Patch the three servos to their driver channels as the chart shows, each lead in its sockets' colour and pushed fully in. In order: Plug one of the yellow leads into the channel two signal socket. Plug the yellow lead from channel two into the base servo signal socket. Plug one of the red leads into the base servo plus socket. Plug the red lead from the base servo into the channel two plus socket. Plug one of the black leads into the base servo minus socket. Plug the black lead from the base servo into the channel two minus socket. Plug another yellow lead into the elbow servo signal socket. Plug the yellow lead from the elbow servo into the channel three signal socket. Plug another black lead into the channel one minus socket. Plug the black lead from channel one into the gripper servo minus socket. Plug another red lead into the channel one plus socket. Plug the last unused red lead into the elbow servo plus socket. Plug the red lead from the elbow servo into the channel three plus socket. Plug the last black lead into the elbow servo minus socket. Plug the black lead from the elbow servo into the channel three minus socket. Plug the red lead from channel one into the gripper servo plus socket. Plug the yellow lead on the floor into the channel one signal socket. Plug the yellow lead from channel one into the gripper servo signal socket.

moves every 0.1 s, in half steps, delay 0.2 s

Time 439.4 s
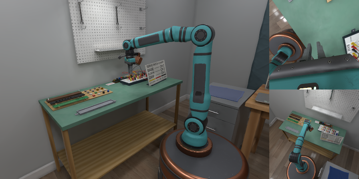C520 R491578568501600500451500587019

B433515499
B431515499
B431515500
B431515500
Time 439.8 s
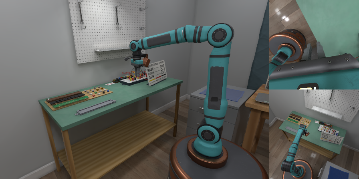C520 R507578543501600500452500588019

B432515499
B435515499
B439514499
B444513500
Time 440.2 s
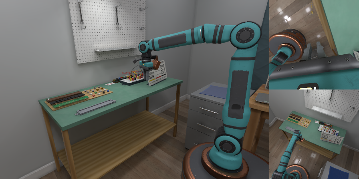C520 R522578518501600501452500588019

B450511500
B456510500
B463508499
B472506499
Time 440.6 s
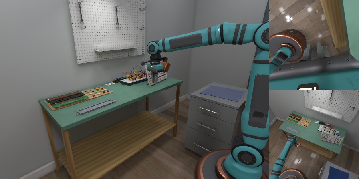C520 R534578499501600501452500588019

B480504500
B489502500
hold
hold
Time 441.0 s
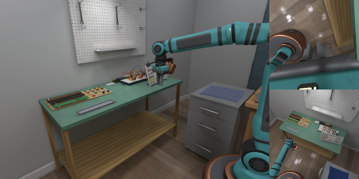C520 R539578491501600501452500588019

hold
hold
R496516498500500500506
R489542499
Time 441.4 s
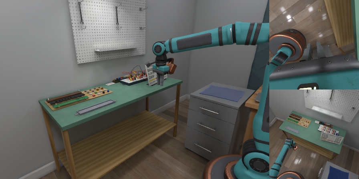C520 R539578491501600500452500588019

R480574498500502500500
R476598498
R470618497500504500500
R465630497500506500500
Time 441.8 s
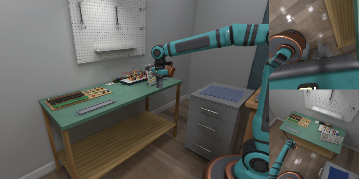C520 R536588491501600500452500588025

R463636496
R463640497502506501500
R463640497502506501500
R463642497500506500500
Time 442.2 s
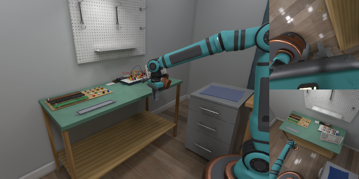C520 R530610491501600500455500589025

R463642498500506500500
R463640498500506500500
R463640498502506501500
R463640499502506501500
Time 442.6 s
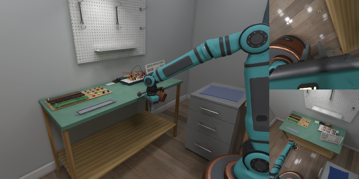C520 R524633490502600500458500591025

R461640498502506501500
R461640498500506500500
R461640499500506500500
R461640499500506500500
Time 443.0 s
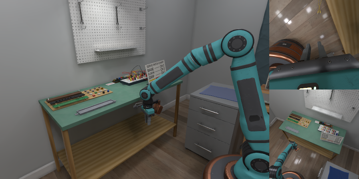C520 R517656490502600501461500592025

R461640499500506500500
R460640499
R459640501502506501500
R459640501502506501500
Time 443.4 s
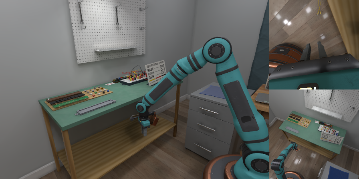C520 R511679490503600501464500593025

R459640502
R459640502499506502500
R459640502499506502500
R457638502500506500500
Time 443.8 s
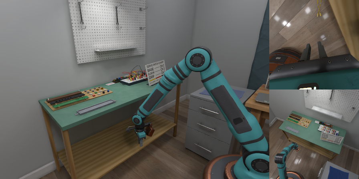C520 R504702491503600501467500594025

R457638502502506501500
R457638503502506501500
R459640504
R459640504500504500500
